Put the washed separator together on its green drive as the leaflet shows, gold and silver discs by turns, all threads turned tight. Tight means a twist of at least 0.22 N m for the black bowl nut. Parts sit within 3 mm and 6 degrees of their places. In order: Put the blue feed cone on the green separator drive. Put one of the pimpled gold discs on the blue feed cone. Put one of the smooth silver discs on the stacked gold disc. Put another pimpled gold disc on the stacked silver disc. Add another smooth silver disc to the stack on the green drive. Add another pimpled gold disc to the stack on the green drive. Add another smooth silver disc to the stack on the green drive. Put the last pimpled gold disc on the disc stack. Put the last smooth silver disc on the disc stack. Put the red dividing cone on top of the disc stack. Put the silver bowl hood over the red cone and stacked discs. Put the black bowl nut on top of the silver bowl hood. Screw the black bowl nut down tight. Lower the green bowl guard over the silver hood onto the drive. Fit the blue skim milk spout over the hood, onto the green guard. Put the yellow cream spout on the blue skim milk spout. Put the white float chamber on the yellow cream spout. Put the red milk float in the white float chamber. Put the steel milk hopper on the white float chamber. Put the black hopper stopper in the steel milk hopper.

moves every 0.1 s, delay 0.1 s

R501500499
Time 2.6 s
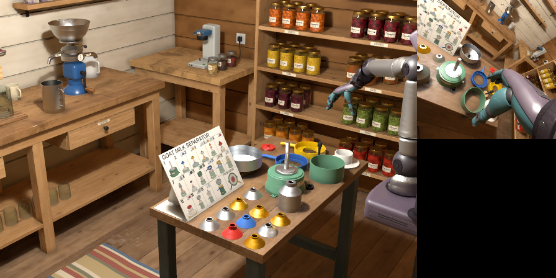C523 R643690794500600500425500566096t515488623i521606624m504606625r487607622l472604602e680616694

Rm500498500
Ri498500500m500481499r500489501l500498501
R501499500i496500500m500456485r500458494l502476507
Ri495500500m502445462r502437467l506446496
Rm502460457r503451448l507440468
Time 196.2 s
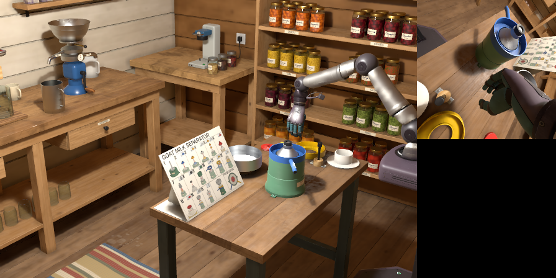C523 R614741855516594530459534415023t515527624i521566625m504566625r487566621l473568609e672644812

R526551548500496500500
R520556534500496501500
R513556521501497501500
R507546510501498501500
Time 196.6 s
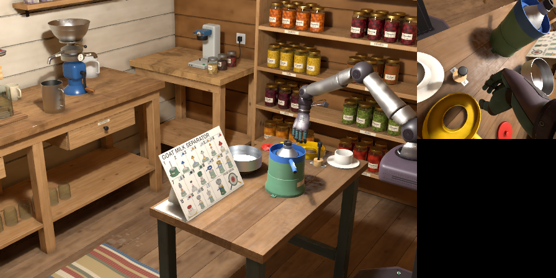C523 R623759874514594531464534413023t515527624i521566625m504566625r487566621l473568609e672658825

R503533503
R501518500
hold
hold
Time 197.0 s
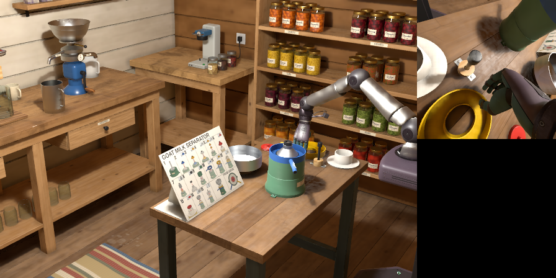C523 R625773876513594531465534413023t515527624i521566625m504566625r487566621l473568609e671666829

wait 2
R501499500
R501503500
R501511500500499500500
R500517500
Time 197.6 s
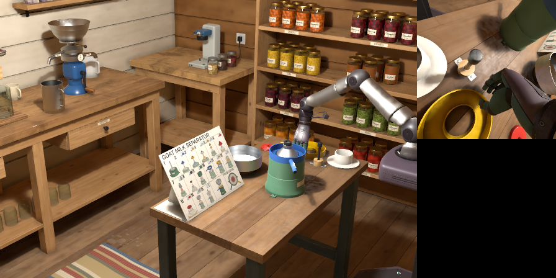C523 R625774876513594532465534413023t515527624i521566625m504566625r487566621l473568609e671666829

R500520500
R500515500
R501508499
hold
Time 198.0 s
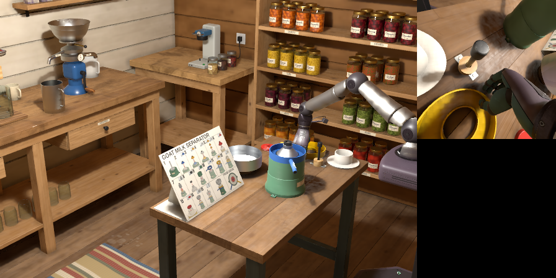C523 R625780876513594531466534412023t515527624i521566625m504566625r487566621l473568609e670671831

hold
Rt500504500i500495500m500495500r500496500l500496500
hold
Ri500495500m500495500r500496500l500496500
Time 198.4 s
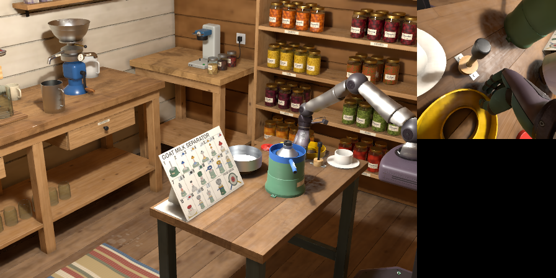C523 R625781876512594532466534412019t515529624i521563626m504563625r487564621l473566609e670671831

Rt500503501i500495500m500495500r500496500l500496500
Rt500503501i500495500m500495500r500496500l500496500
Rt500504500i500494500m500495500r500496500l500496500
Rt500506500i500494500m500494500r500495500l500496500
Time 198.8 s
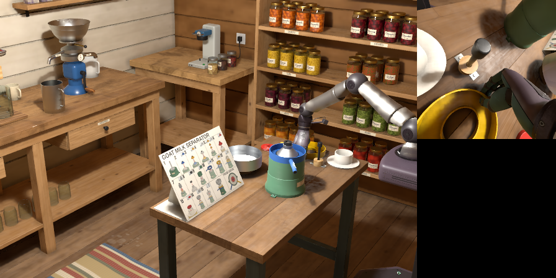C523 R625781876512594532466534412009t515533625i521557626m504557626r487559621l473561609e670671831

Rt500506500i500494500m500494500r500495500l500496500
Rt500505500i500497500r500495500l500496500
Rt500505498i500496498m500499499r500492500l500491500
Rt501512495i499493497m500499498
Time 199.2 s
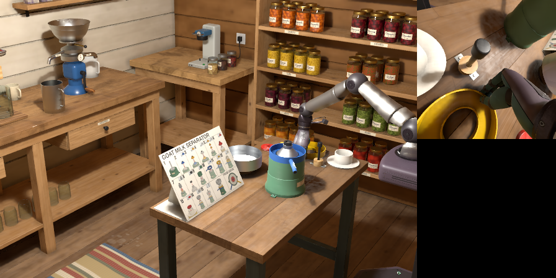C523 R625781876512594532466534412002t515536626i521553626m504552626r487553622l472556609e670671831

Rt502518493i499490496m500497498
R501497499i499490496m500496498
R500486500500502500500i499489496m501495498
R498471501501504500500e499485492
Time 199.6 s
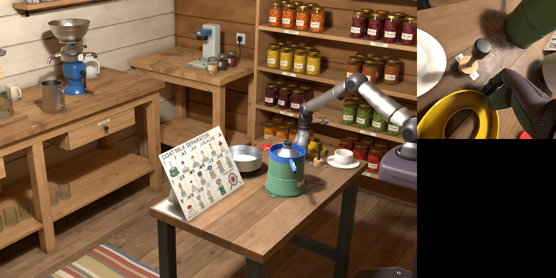C523 R625781876512594531466534412000t515538624i521553626m504552625r487547621l472549609e670671831

R493452504501511500500e500477488
R488438504500518500500e501473485
R482431504500524500500
R478431499500528500500
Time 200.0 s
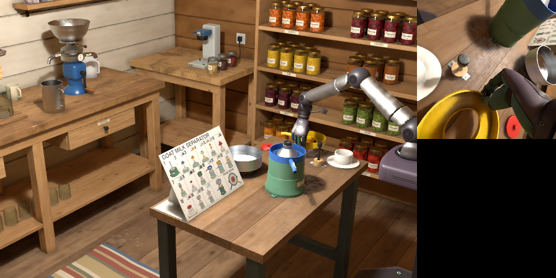C523 R622763878517594529452534419000t515538624i520553626m504552625r487547621l472549609e671663828

R475437493500529499500
R473443487500530499500
R472452483501530500500
R472459480501530500500
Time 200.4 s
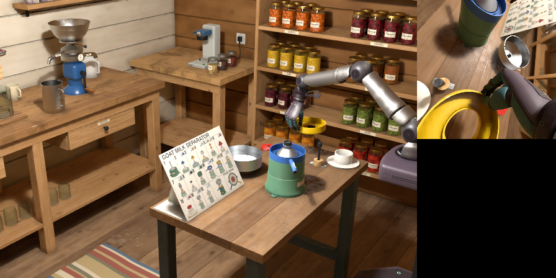C523 R613741875527594521427534441000t515538624i520553626m505552625r487547621l472549609e670654820

R473464479500530500500
R474466479500530500500
R476469480500530500500
R478471479501530500500
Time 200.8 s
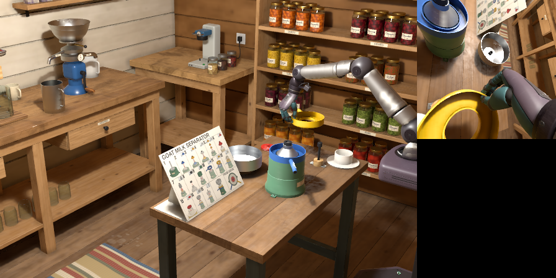C523 R603728867533594509410534473000t515538624i520553626m505552625r487547621l472549609e668648812

R480475477501530500500
R482478476501530500500
R483483474500530500500
R484487473500530500500
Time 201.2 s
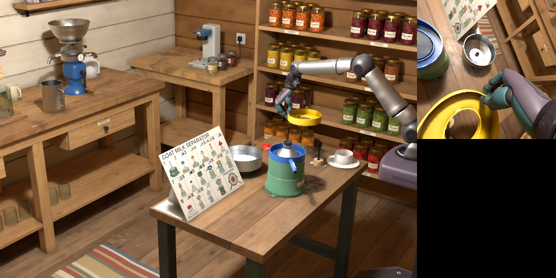C523 R595719858534594497406534508000t515538624i520553626m505552625r487547621l472549609e666642802

R486492470500530500500e490493467
R487495468500530500500e490493465
R488497464500530500500
R488498461500530500500
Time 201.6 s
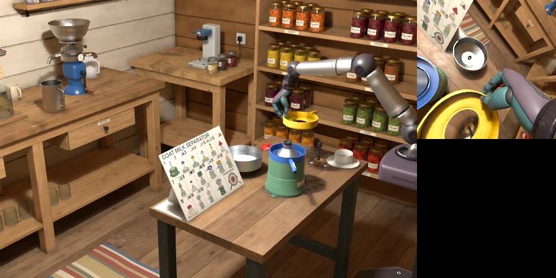C523 R590717847530594485416534542000t515538624i520553626m505552625r487547621l472549609e663639790

R489499457500530499500
R489499453500529499500
R489499451500527500500
R489500452500524500500
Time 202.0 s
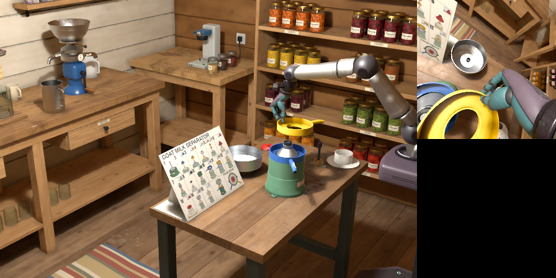C523 R585716831523594475437534570000t515538624i520553626m505552625r487547621l472549609e661636776

R492504462500518500500
R495507475500512500500
R499507488
R501503496499503499500
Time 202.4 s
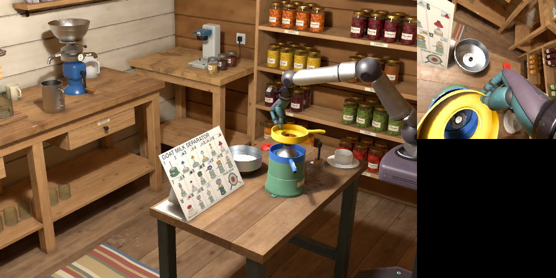C523 R581718818517594471453534582000t515538624i520553626m505552625r487547621l472549609e660636765

hold
R501499500499500500500
hold
hold
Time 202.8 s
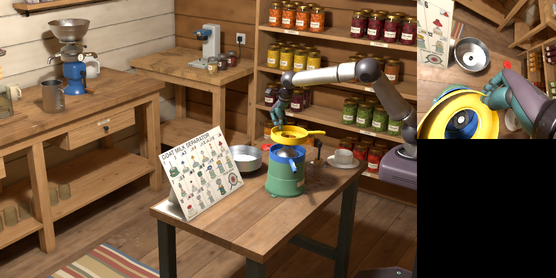C523 R581719817517594470455534582000t515538624i520553626m505552625r487547621l472549609e660637765

hold
hold
hold
R503500501500504499500
R504502501501508497500
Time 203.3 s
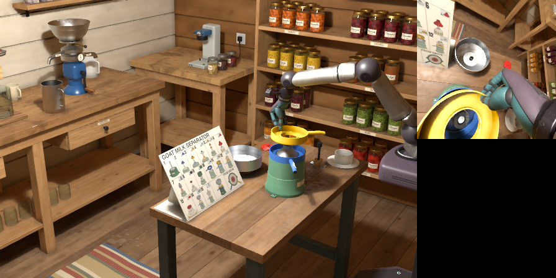C523 R581719817517594470455534582000t515538624i520553626m505552625r487547621l472549609e660637765

R505507501502510497500
R504512501501509497500
R504522501500506498500
R503529501500503499500
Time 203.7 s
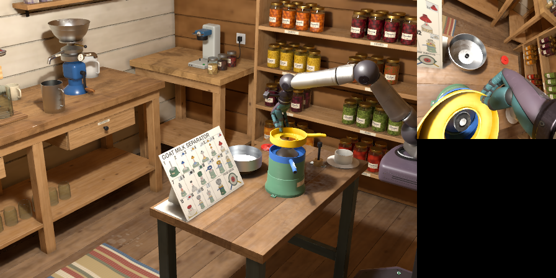C523 R582722817517594470465534587000t515538624i520553626m505552625r487547621l472549609e658639763

R502527500
R501519500
R501512500
R502509500
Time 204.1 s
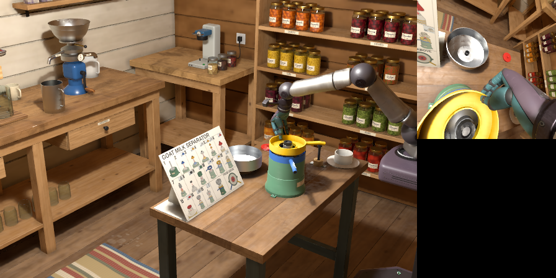C523 R582731817517594470467534588000t515538624i520553626m505552625r487547621l472549609e655641763

hold
hold
hold
Rt501512496i500492497m500497498
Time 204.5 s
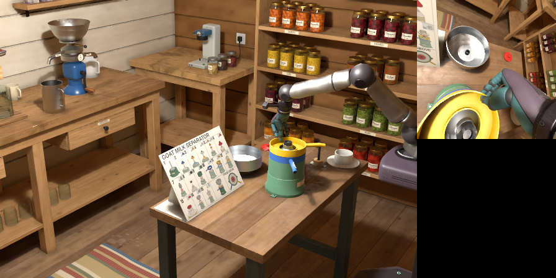C523 R582734817516594470467534588000t515538624i520552626m505552625r487547621l472549609e654642763

Rt500504499i500497499m500499499
R501498500t500499500i500501500m500501500r500501500l500501500
Rt500497500i499503500m500503500r500504500l500504500
Rt500495500i499505500m500505500r500506500l499505500
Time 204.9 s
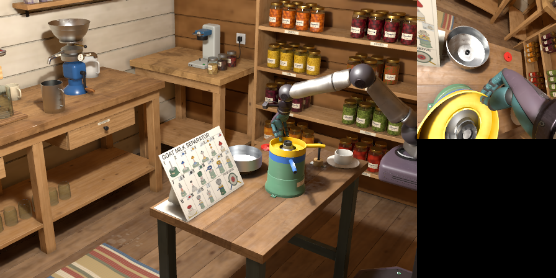C523 R582733817516594470467534588003t515536625i521554626m504553626r487548621l472550609e654642763

R502497500t500490499i500516500m500512500r500513500l499514501
R502491501t500494500i501510500m500510500r500510500l500511500
R502485501i501505499m500506500r500510500l500508500
R501482501r500506500l501506500
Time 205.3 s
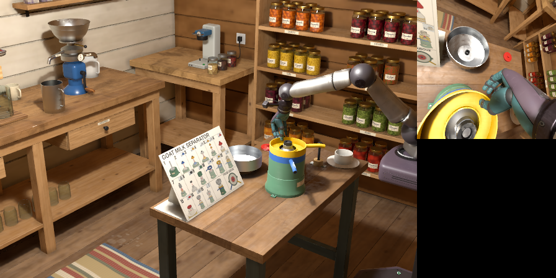C523 R582732817517594469467534588022t515528624i521566626m504564625r487560621l472562609e654642763

R501483500
R501489500
hold
hold
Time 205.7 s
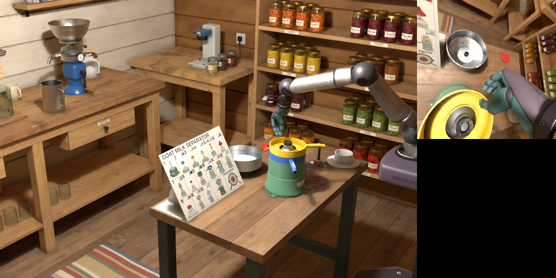C523 R582727817517594469467534588022t515528624i521565625m504565625r487565621l472567609e656640763

hold
R502499500t500499500i500502501
Rt500491502i501512503m500507502r500496498l500499499
Rt500476502i502525503m500520503r501482485l503487494
Rt500466499i502534498m501531501r502476467l506476480
Rt500470496i502527495m502531498r503482453l506475463
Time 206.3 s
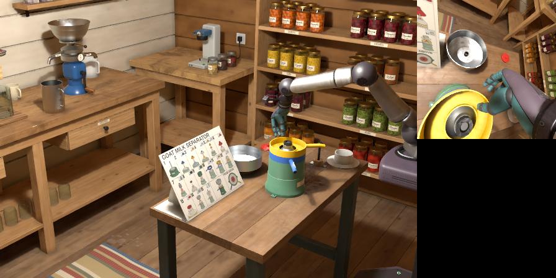C523 R582727817517594469467534588054t515512627i522585629m504579628r488552611l474558605e656640763

Ri501515496m502522497r501494464l503487459
Rt500492498r500500484
Rr500500497
Rr500500498
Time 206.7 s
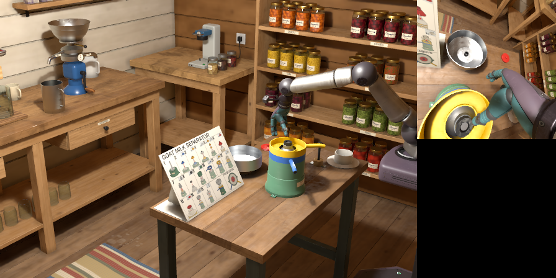C523 R582727817517594469467534588096t515488623i524606624m506606625r490540570l479539561e656640763

Rr500501497l500500499
Rr500501497
hold
hold
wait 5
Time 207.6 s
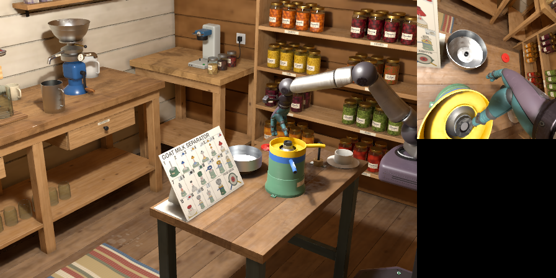C523 R582727817517594469467535588096t515488623i524606624m506606625r490540566l478539560e656640763

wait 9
R503499501
R513498506501501501500
R526496513502503501500e511490496
R544495523503505502500e520483495
R556495529504507502500
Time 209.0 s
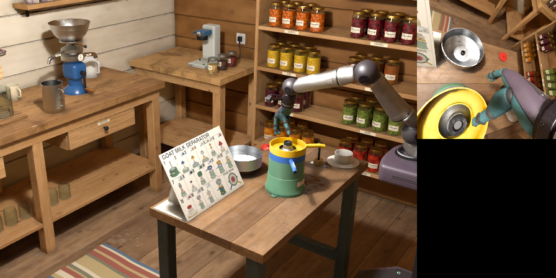C523 R588726820515594471469533589096t515488623i524606624m506606625r490540566l478539560e658638763

R564500533505509502500
R566506534506511502500
R566514533507512502500
R564521532507512502500
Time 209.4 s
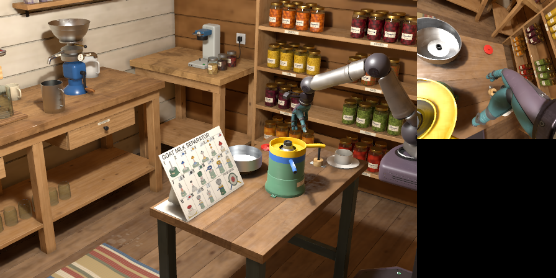C523 R610727832509596475479526594096t515488623i524605624m506606625r490540566l478539560e667631762

R562527531508512502500
R560531531508513502500
R560533530508513501500
R559534530508513501500
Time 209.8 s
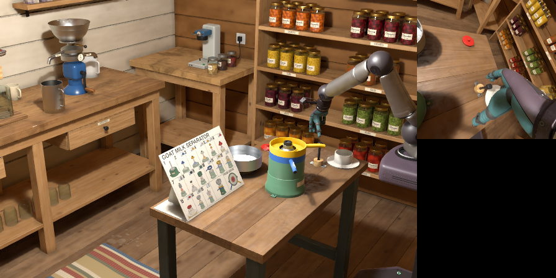C523 R632737844503599483493517598096t515488623i524605624m506606625r490540566l478539560e670629763

R559534530508512501500
R559534530508512501500
R559534530507511500500
R558534529506510500500
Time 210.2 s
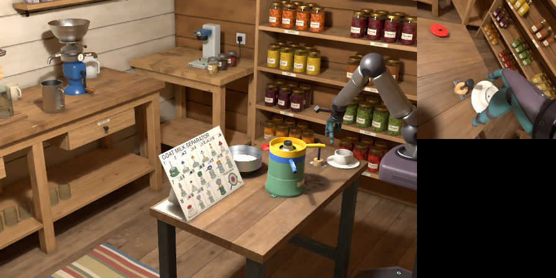C523 R653750855500600493508507599096t515488623i524605624m506606625r490540566l478539560e665633769

R553533526506508500500
R544532522505507500500
R529529514503505500500
R514524506
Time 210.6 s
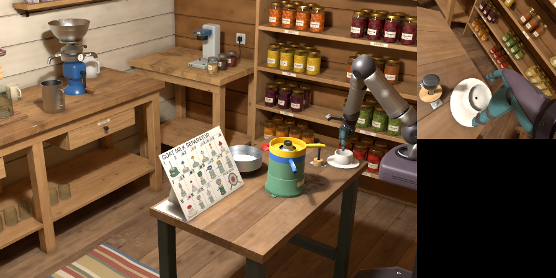C523 R670762865500600499518501598096t515488623i524605624m506606625r490540566l478539560e661639784

R505515501501501500500
hold
hold
hold
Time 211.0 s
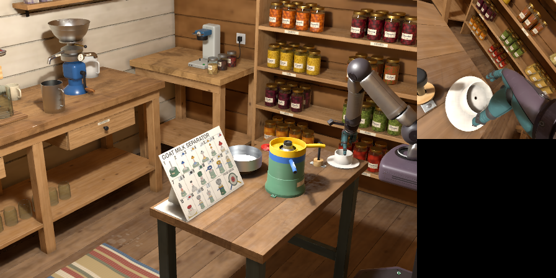C523 R673767866500600500520500598096t515488623i524605624m506606625r490540566l478539560e658643789

R501500500
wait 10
R501507500
R500514500
R500519500
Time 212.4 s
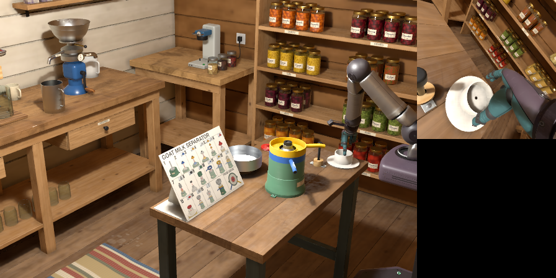C523 R673769866500600500520500598096t515488623i524605624m506606625r490540566l478539560e658644790

R500517500
R501511500
hold
hold
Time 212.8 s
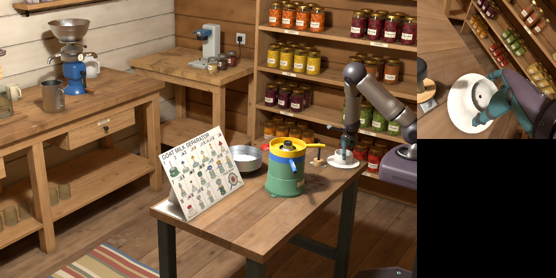C523 R672774866500600500520500598096t515488623i524605624m506606625r490540566l478539560e655648793

hold
hold
Rt500516501i500485501m500489500
Rm500488500
Rt500507501i500493501m500488500
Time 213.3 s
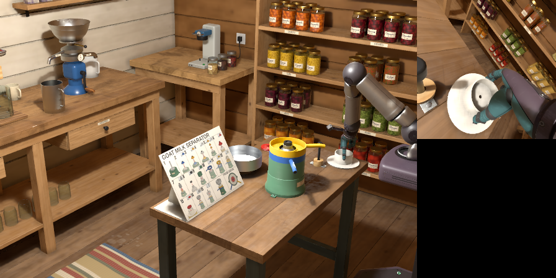C523 R672774866500600500520500598088t515496624i524597625m506600625r490540566l478539560e655649793

Rt500504501m500501500
Rt500512502i499492502m500497501r500500498l501500498
Rt501522501i499490501m500494500r500500497
R501493499t501523501i499487501m500491500r500500497l501500497
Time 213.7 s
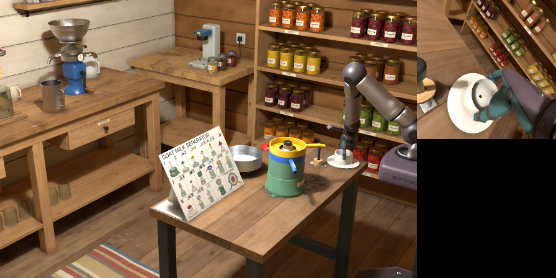C523 R672774866500600500520500598085t514497624i524597625m506598626r490540565l479539559e655649793

R501480499500499500500m500491500r500500497
R501461500500496500500i499486501r500500497l501500498
R501441500500491500500m500491500r500500497l500500498
R501428499500486500500r500500497l500500498
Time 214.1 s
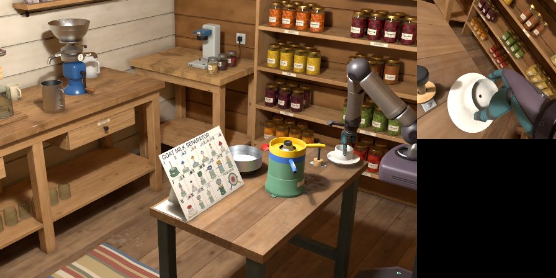C523 R672766866500600500517500599084t515498624i524597625m506598626r490540562l479539556e658644790

R499423498500483500500
R493425494500481500500r500501497l500501498
R483430485500479500500
R471439475500478500500
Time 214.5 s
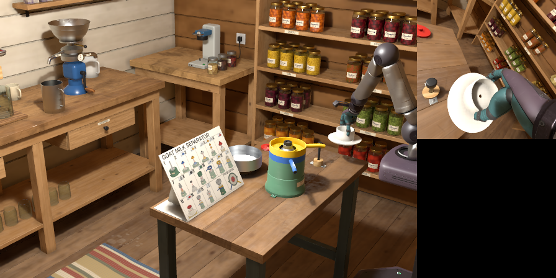C523 R671738865500600500496500600084t515498624i524597625m506598626r490541558l479540553e680625778

R458452465499477500500r500501498l500501498
R450465458499476500500
R445475454500475500500
R443480452500475500500t502522501r499502499
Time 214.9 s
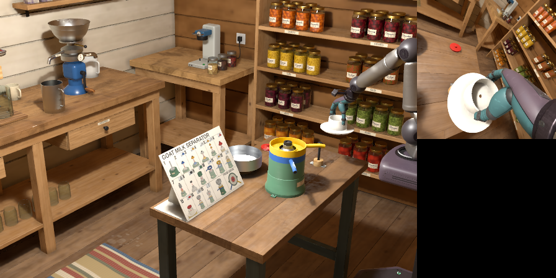C523 R655722852500600500466500594084t515498624i524597625m506598626r490542556l478541551e700617766

R442481452500475500500
R442481452499475500500
R442481452499475501500
R442483451499476501500
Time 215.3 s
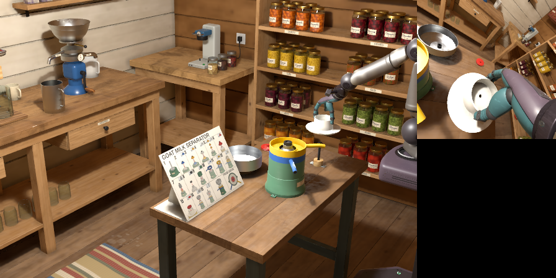C523 R634715835501600500439500579084t515498625i524597625m506598626r490543556l478541551e708616764

R442485451500477501500
R442488451500478501500
R441490451500479501500
R442494452499481500500
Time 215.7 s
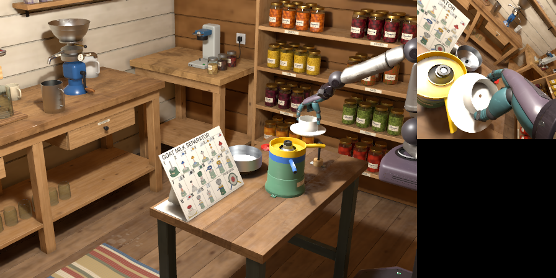C523 R612710817500600501419500558084t515498625i524597625m506598626r490543556l478541551e705616764

R444497454499483500500
R452501460499486501500
R466506471500490501500
R481508483500494501500
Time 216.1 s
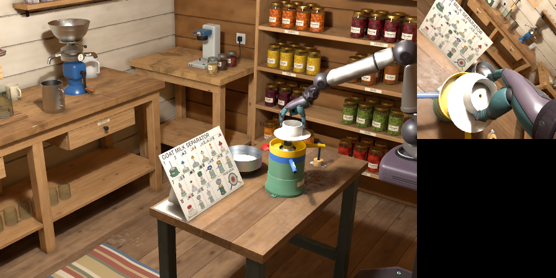C523 R592710801501600500408501540084t515498625i524597625m506598626r490543556l478541551e694619763

R493505493
hold
hold
hold
hold
